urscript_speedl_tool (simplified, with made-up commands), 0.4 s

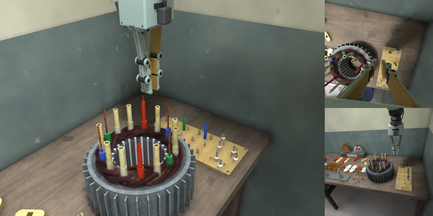R -37 343 694, 0 100 -2, 57 1 82, 19. Camera 565, -1 52 85, 100 1 0

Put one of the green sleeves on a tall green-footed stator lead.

speedl(in_tool([0.056, 0.116, 0.187, -0.01, 0.00, 0.25]), a=5)
rq_move(227)
